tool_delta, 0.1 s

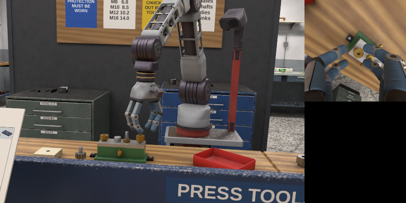R -18 252 985, -1 100 -1, -83 -1 -56, 31, tips 18 -24 147, 18 24 147, -18 24 146, -18 -24 146. Camera 363, 1 17 99, 100 -3 0

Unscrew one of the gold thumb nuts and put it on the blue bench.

R501499501500500556501t500500500i500501500m500500500r500500500
